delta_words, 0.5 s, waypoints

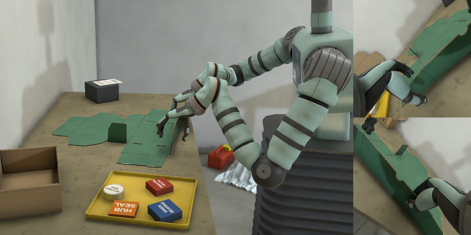R 31 490 1369, -7 100 0, -100 -7 4, 0, tips 13 37 102, 14 46 103, 3 46 104. L 5 478 1164, -14 99 1, 99 14 -9, 61, tips 13 -2 104, 17 -76 105, 4 -76 105. Base. Camera 537, 1 34 94, 100 -4 0

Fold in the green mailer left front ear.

R down 6 away 1 tipaway 0t501519490i502486494m501495498 L left 21 down 1 near 7 cw 3 open 1t500500500i500500500m500500500 B500500500
